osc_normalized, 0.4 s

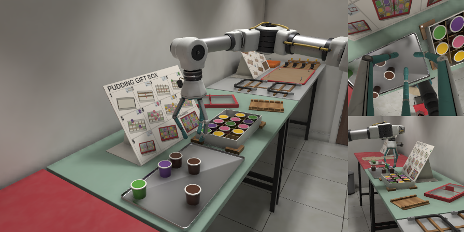R 578 -20 84, -1 -4 -100, -84 -54 3, 51, tips 0 -32 200, 28 16 200, -28 16 200. Base. Camera 204 710 482, 50 -79 -37, -85 -52 -4

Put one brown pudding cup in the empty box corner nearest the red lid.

[0.107, 0.375, -0.055, 0.025, -0.002, 0.073, 0.41, 0.000, 0.000, 0.000, 0.000, 0.000, 0.000, 0.000, 0.000, 0.000, 0.000, 0.000, 0.000]
